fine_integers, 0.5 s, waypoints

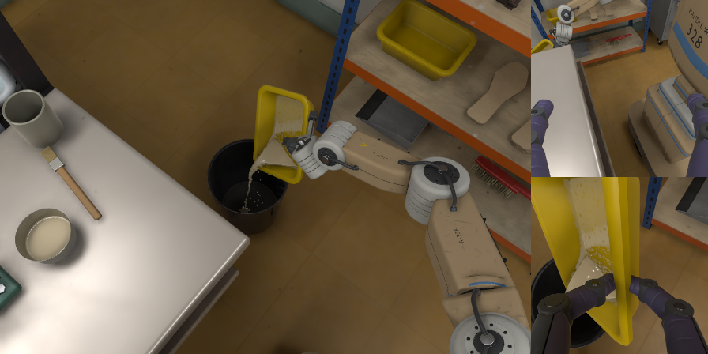R 538 -581 480, 37 -45 -82, -86 -50 -11, 0, tips 0 -9 145, 0 8 146. L 383 102 903, -27 -80 -54, -94 33 -1, 126, tips 0 75 146, 0 -74 147. Camera 278 -80 1516, 24 -33 -91, -78 -62 1
53800,-58054,47973,24116,-14478,8440,25,0,-906,14518,0,780,14596,38295,10214,90260,12868,-18188,7178,12610,0,7458,14601,0,-7410,14652

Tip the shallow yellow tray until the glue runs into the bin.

56153,-56195,49973,23801,-9560,9117,0,0,1236,13315,0,-2321,12699,38365,10206,90272,12862,-18189,7180,12610,0,7458,14600,0,-7410,14652
